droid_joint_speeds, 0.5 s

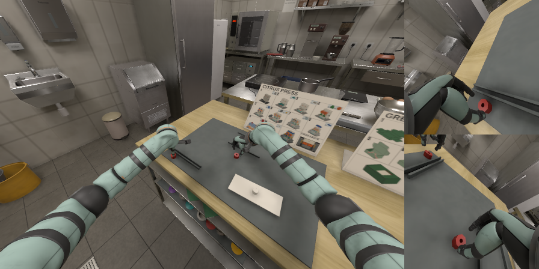R joints 55 31 -26 74 70 -81 23, 641 -157 54, 0 0 -100, 87 50 0, 22, tips 12 15 105, 13 63 106, 5 37 63. L joints 57 29 -35 81 51 -107 97, 631 173 55, 0 0 -100, -92 -40 0, 22, tips 12 -15 105, 13 -64 106, 5 -37 63. Torso joints 234. Base. Camera 156 3 550, 78 3 -63, 3 -100 0

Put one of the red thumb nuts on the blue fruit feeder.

[-0.05, -0.04, -0.03, -0.07, -0.10, 0.14, -0.09, 0.72, 0.000, 0.000, 0.000, 0.000, 0.000, 0.000, 0.000, 0.000, 0.000, -0.05, -0.03, -0.05, -0.08, -0.11, 0.14, -0.01, 0.72, 0.000, 0.000, 0.000, 0.000, 0.000, 0.000, 0.000, 0.000, 0.000, 0.000, 0.000, 0.000, 0.000]
